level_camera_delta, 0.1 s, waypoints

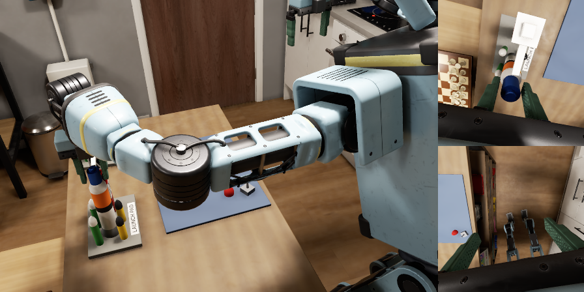R 229 425 1106, 0 100 0, 85 0 52, 110. L -318 568 698, -1 100 -1, 96 1 27, 38. Base. Camera 768, -3 58 81, 100 6 0

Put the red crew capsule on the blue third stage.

R500500500500500500500 L505471502500501500500 B500500500
